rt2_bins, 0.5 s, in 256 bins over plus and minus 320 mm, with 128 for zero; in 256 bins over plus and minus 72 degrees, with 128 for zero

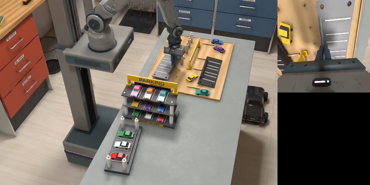R 457 83 865, 1 0 -100, -100 8 -1, 4. Base. Camera 801 -1412 2041, -26 69 -67, 95 32 -4

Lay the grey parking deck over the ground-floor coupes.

0 125 103 172 128 129 129 255 128 128 128
